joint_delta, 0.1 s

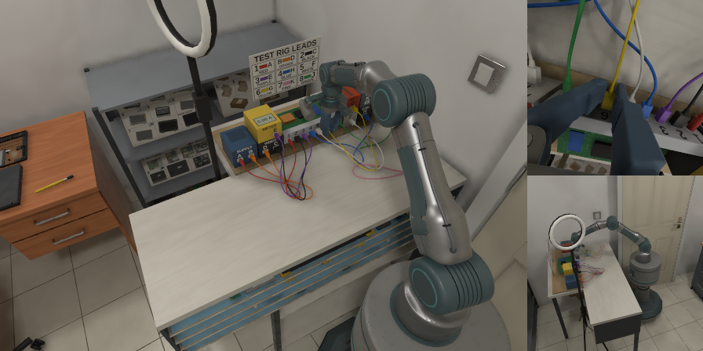R joints 12 44 71 0 63 -11, 692 -141 55, 3 -1 -100, 1 100 -1, 15. Torso joints 90. Base. Camera -95 472 873, 63 -27 -73, -45 -89 -6

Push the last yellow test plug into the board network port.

R499506492500498502486 B500500500
